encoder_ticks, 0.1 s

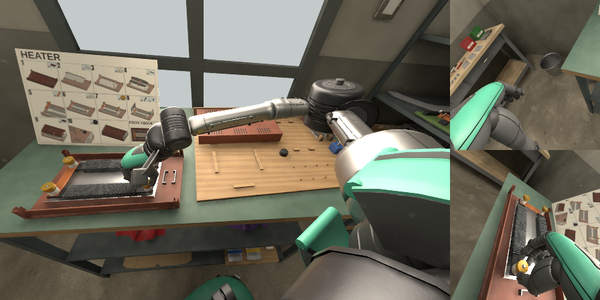R joints 95 51 -95 124 -119 54 -142, 448 -45 61, 0 -1 -100, 72 69 0, 15, tips 13 32 124, 24 62 125, 5 62 124, -10 40 60, -21 40 54. L joints 89 111 -70 137 68 -76 61, 377 424 166, -1 0 -100, -85 -52 1, 96, tips 15 12 123, 21 -106 124, 4 -106 125, -13 -107 122, -28 -104 102. Torso joints 213. Base. Head -35 37. Camera 140 -50 446, 55 -46 -70, -57 -82 9
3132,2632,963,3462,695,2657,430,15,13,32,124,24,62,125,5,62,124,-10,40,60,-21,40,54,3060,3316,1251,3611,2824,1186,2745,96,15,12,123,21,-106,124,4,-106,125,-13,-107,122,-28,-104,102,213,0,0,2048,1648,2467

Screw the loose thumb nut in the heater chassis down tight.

3122,2614,969,3479,619,2721,577,1,19,55,115,21,49,120,6,52,120,-10,41,57,-21,41,52,3059,3315,1251,3610,2824,1185,2745,96,15,12,123,21,-106,124,4,-106,125,-13,-107,122,-28,-104,102,213,0,0,2048,1648,2467
